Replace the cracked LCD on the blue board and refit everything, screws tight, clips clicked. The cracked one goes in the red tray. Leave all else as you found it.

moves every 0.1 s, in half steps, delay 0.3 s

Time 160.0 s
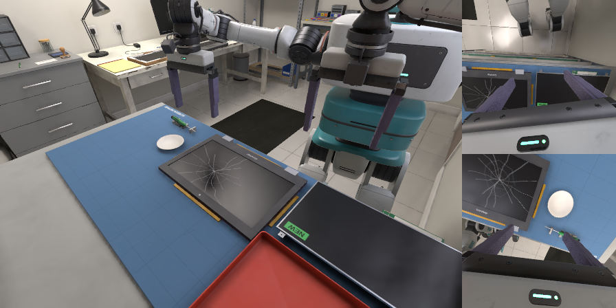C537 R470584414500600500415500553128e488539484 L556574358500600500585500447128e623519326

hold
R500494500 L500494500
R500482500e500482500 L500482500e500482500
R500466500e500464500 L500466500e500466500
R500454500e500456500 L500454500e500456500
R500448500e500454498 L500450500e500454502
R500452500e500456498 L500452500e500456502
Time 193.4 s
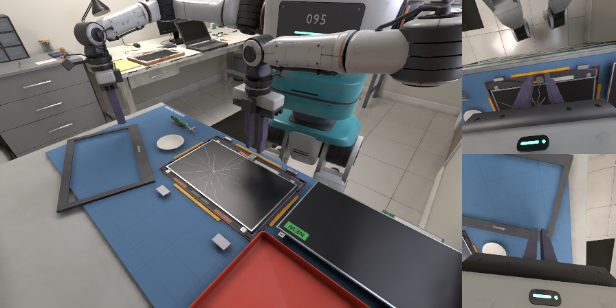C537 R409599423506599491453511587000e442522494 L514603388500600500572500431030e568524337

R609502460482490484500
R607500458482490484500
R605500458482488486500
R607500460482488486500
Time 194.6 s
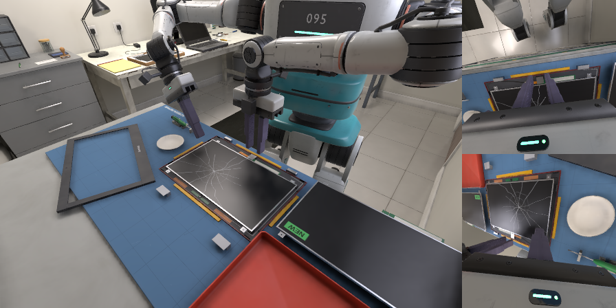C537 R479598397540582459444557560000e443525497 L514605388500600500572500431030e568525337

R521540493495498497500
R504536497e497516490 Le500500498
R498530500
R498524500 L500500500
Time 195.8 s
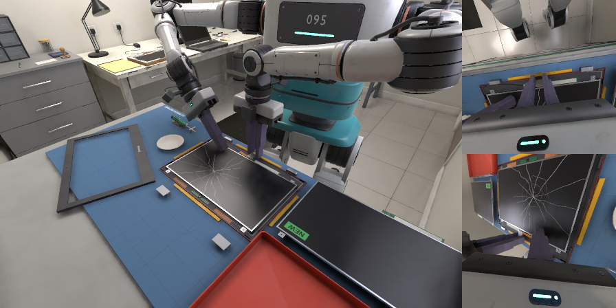C537 R491607393547576454445565552000e441528491 L514607388500600500572500431019e567527337

hold
hold
hold
L497500496
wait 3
R498504500 L489484483
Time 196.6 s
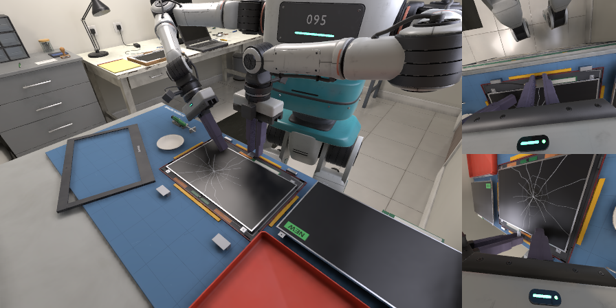C537 R491607393547576454445565552000e441528491 L514607388500600500572500430019e568526337

R498484500 L478472463
R498468500 L465478440
R500464500 L454492422
R500480500 L449500412
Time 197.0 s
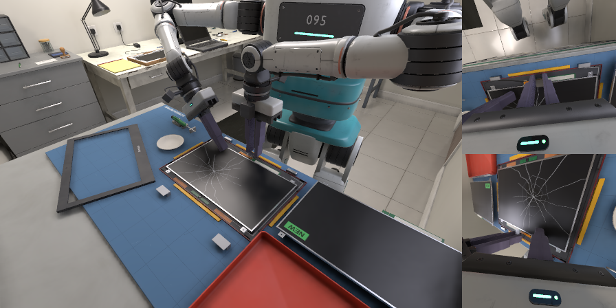C537 R491605393546577455445564553000e441528491 L512604384500600500572500431019e569525336

L449502410
L449502412
R500500500500500502540 L449502412
R508500497503502510540 L447502413
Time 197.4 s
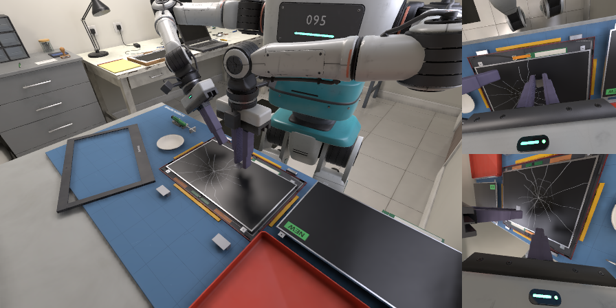C537 R491600393546577455445564554000e441527492 L501602366501600501572500431019e569526335

R515500494505504520540 L447500413
R519498491506504529540 L449500412
R519496489507506533531 L449504416
R520496487507508533500 L460518435
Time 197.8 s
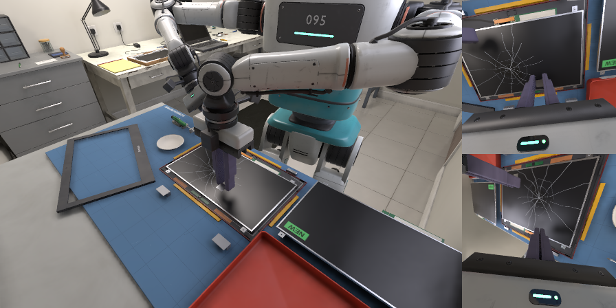C537 R493600392539581456441558556023e440525489 L490602347501600501572500431019e564528339

R521496489507508533500 L471532456
R521494489509508535500e502458372 L484536476
R520492487509508535500e516454360 L495528493
R520492487507508533500e534458360 L500516498
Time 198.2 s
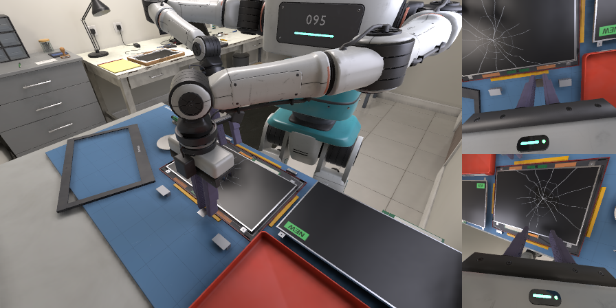C537 R497600390515590460431538561054e438519470 L482606332501600501572500431019e554532350

R521494491507506533500
R521494491507506535500 L498504500
R521498489507506533500
R515518492505504523500
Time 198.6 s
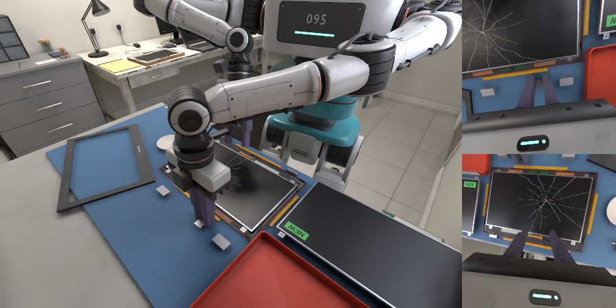C537 R502598387488593465427516566054e445510440 L481609331500600500572500430019e553534351

R508536497504502512500
R502530500
hold
hold
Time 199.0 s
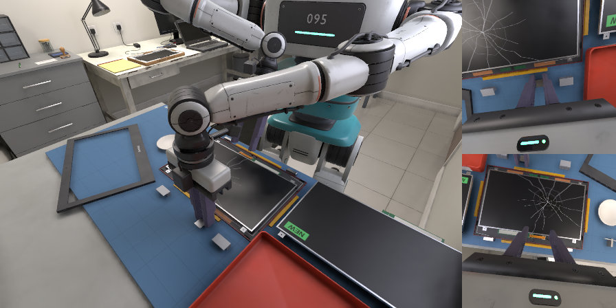C537 R505601386470590469428500569054e457509419 L481609331500600500572500431019e553534352

hold
hold
hold
R500500500
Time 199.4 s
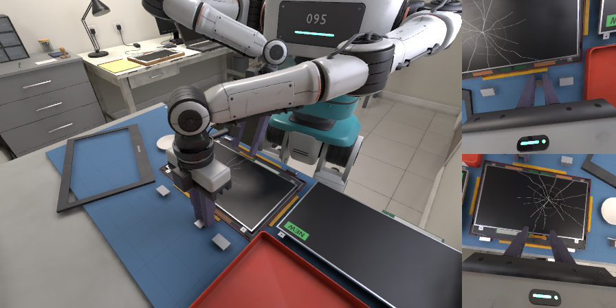C537 R505602386470590469428500569054e458510418 L481609331500600500572500430019e553534351

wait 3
L498502498
hold
L500502498500500500511
hold
hold
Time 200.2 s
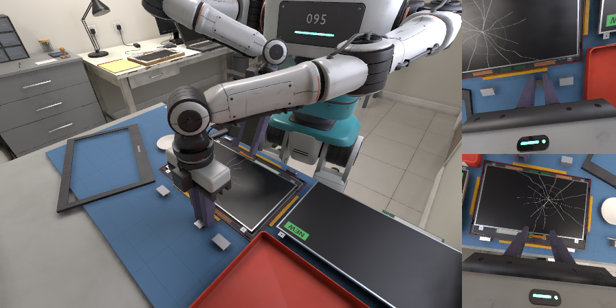C537 R505602386470591470428500569054e458510418 L481609331500600500572500430019e553534352

hold
hold
hold
L500494502
L503468504502500500500
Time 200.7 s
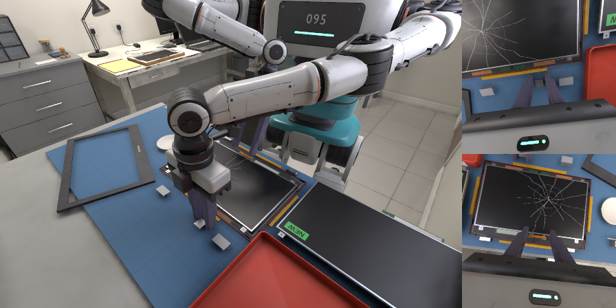C537 R505602386470591470428500569054e458510418 L481610331500600500572500431030e553534352

L505446505505500503470
L518456516507500509500
L532478528512500512500
L539490533516500514500
L546494542521500519500
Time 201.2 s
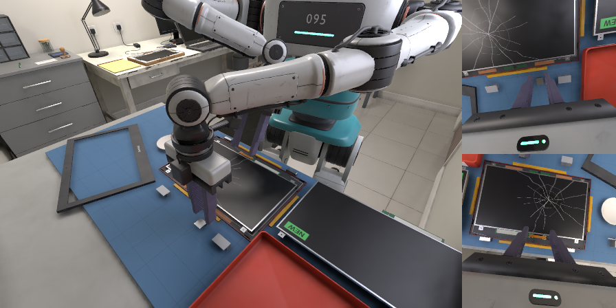C537 R505602386470591469428500569054e458510418 L482602332498600502572503431030e559529345

L558496552524500523500
R502500500 L567496557528500526500
L567496559528500526500
R500508500 L565496559528500526500
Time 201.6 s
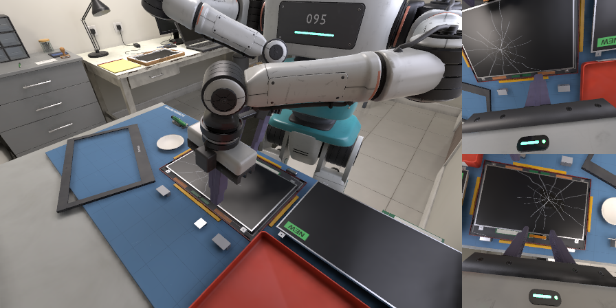C537 R505602386471591469428500569054e457510418 L493600341483597516570523432000e580531329

R500522500500502500500 L565494559528500526500
R502528500 L564502553528500524500e615538496
R500524500500500500487 L560514548526502523500e602538505
R500514500 L542528536518502516500e572536510
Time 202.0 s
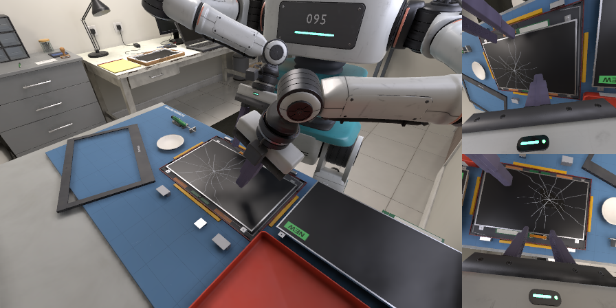C537 R505604386470591470428500569054e458512417 L506599353466588532564547439000e607539322

R500506502 L517544518509500507500e527528508
L503544504e503520506
L500534500
L500520500
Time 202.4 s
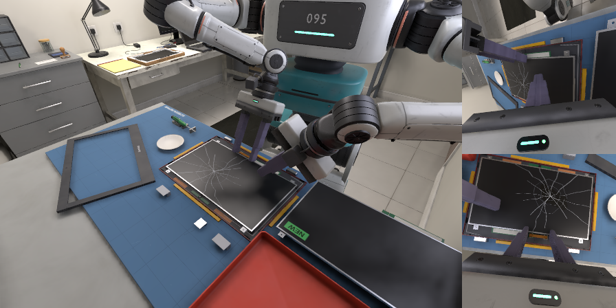C537 R505608386470590470428500570050e458514416 L517603361454577544555564447000e622546324

R500502500500500500492
hold
hold
R500500500502500498500
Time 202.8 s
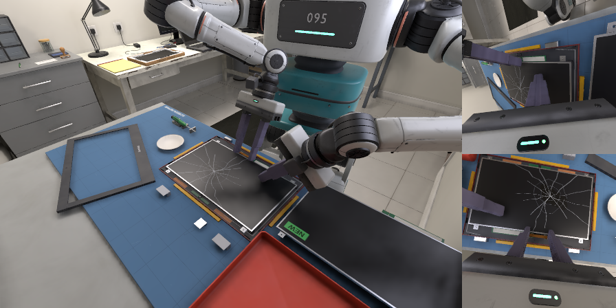C537 R505608386470590469428500570047e458514416 L516606362453576545555565448000e623547324

R500496500
R500492500
R500490500
R500492500
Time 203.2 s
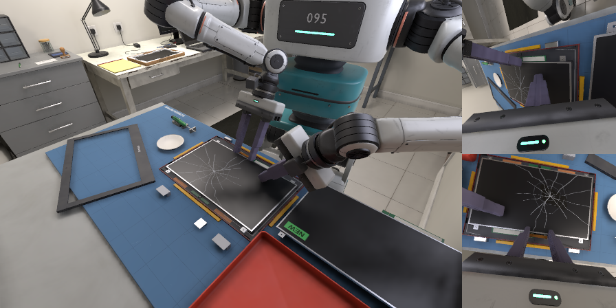C537 R505608386470591470428500570047e458514417 L516606362453576545555565448000e623547324

hold
hold
R488482486 L500490498
R475468469 L500462498
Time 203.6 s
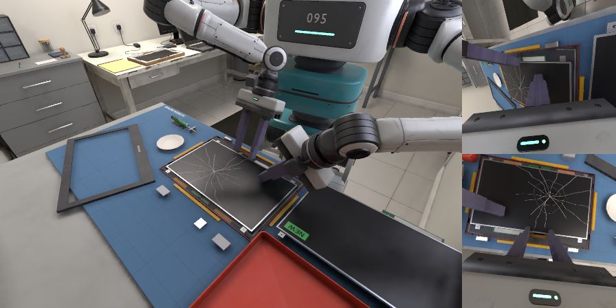C537 R505606386471591470428500570047e458513417 L516606362453576545555565448000e623547324

R460476449 L498442500
R446492433 L500446500
R436500424 L500470500
R436502424
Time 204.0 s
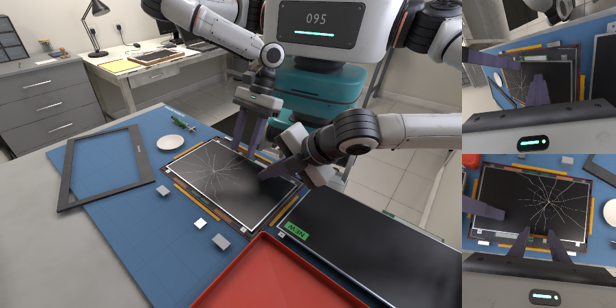C537 R502602382471591470428500570047e455509421 L516601361454576545555565447000e622544323

R438500424e495500509 L500500500
R438500424
R438500424
R438500424
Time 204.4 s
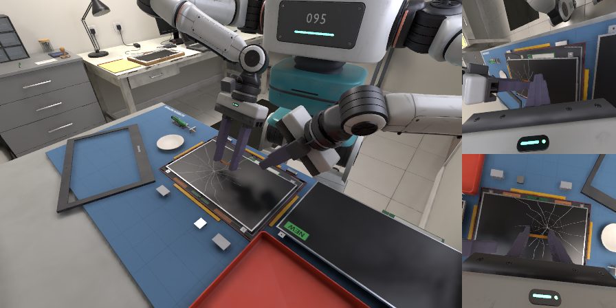C537 R488602365471591471428500570047e452510425 L516596361454577545556564447000e622543323

R438500424 L500500500
R441502428
R455518444
R472534464
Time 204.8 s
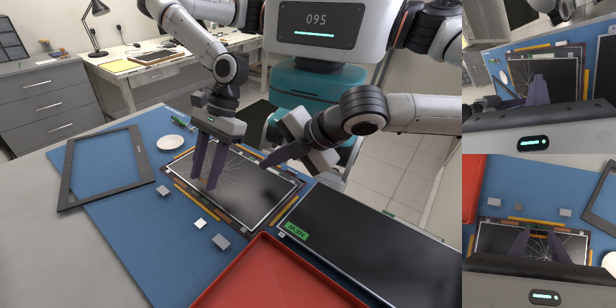C537 R475602349471591470428500570047e453512424 L516596361454577545556564447000e622543323

R487536482
R497528494
hold
R500506502
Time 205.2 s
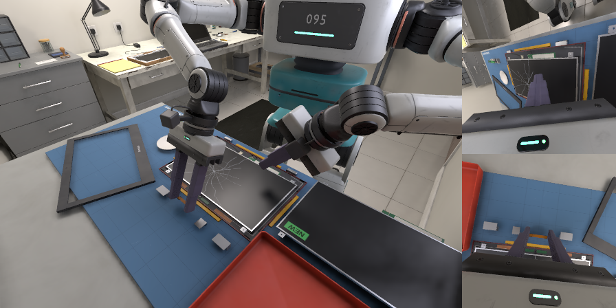C537 R466607338471591470428500570047e455518420 L516596361454577545556564447000e622543323

R500504502
hold
hold
hold
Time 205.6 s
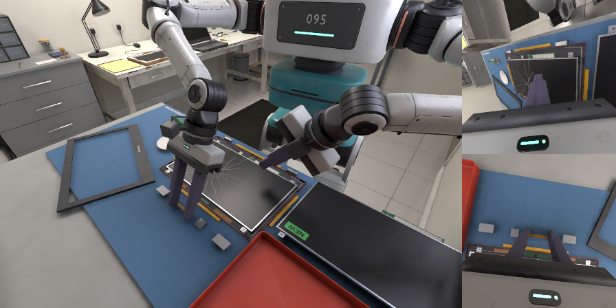C537 R466609337471591470428500570047e455518420 L516596361454577545556564447000e622543323

hold
L500500502
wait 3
R500504502500500500510
R500504502500500500507
hold
hold
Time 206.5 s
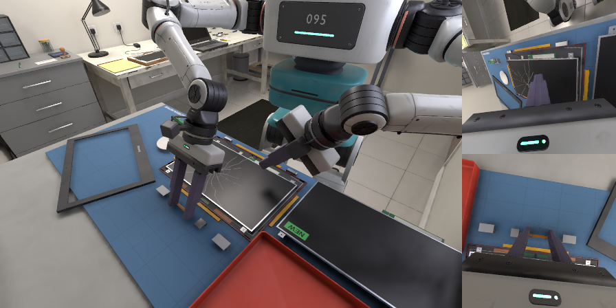C537 R466609337470590469428500569047e455518420 L517596362454577545556564447000e622543323

R500488502
R500460502
R495436509
R485426522e485450537
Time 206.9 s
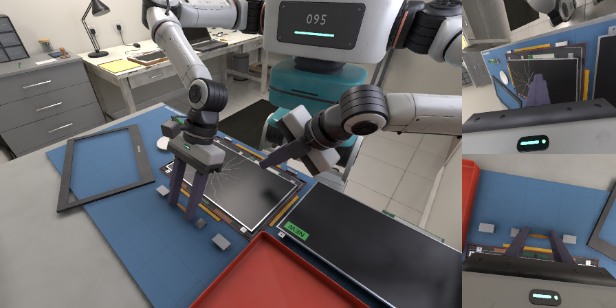C537 R466608338470591470428500569054e455518420 L516596362454577545556564447000e622543323

R470434545e476454554 L491496507504496497520
R459450567 L475492522509488493500
R453462580 L459490536512482488500
R447464582 L448486546516476486500
